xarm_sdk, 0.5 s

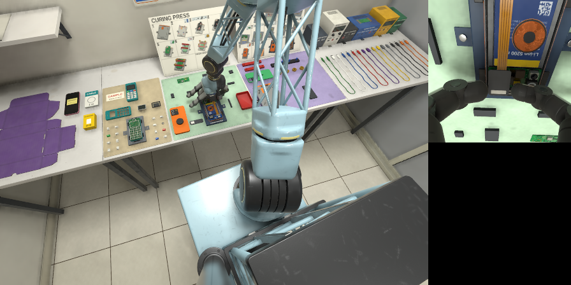R 638 -86 35, 17 -2 -98, 13 99 0, 28, tips 0 -26 158, 30 124 157, 0 24 160, -30 125 157. Base. Camera -1 178 831, 42 -18 -89, -39 -92 0
arm.set_servo_cartesian([637.9, -86.3, 35.3, -180.0, 10.0, 172.6])
arm.set_gripper_position(154)
arm.move_thumb(0.0, -26.4, 157.8)
arm.move_index(30.3, 124.5, 157.3)
arm.move_middle(0.0, 24.4, 160.1)
arm.move_ring(-30.3, 125.0, 156.7)
base.move(0.0, 0.0, 0.0)

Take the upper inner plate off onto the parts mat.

arm.set_servo_cartesian([637.9, -86.5, 26.2, -180.0, 10.0, 172.6])
arm.move_thumb(0.0, -26.9, 158.0)
arm.move_index(30.3, 124.9, 157.0)
arm.move_middle(0.0, 24.8, 160.1)
arm.move_ring(-30.3, 124.3, 157.1)
base.move(-0.2, 0.0, 0.0)
